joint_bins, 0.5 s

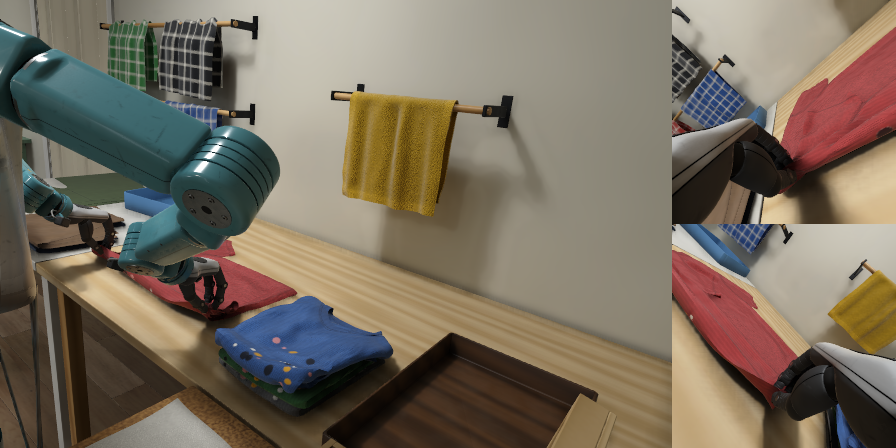R joints 68 58 -120 127 -21 -61 105, 386 -205 38, 25 5 -97, 94 21 25, 0, tips 16 43 122, 21 56 125, 4 56 124. L joints 54 49 -105 127 -13 -90 110, 382 206 37, 24 5 -97, -95 -21 -25, 0, tips 15 -41 123, 21 -55 124, 5 -55 124. Torso joints 314. Base. Camera -101 -885 462, 76 59 -28, 63 -77 8

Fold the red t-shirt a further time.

116 127 126 127 116 123 133 0 128 128 128 128 128 128 128 128 128 119 127 124 127 118 126 133 0 128 128 128 128 128 128 128 128 128 128 128 128 128
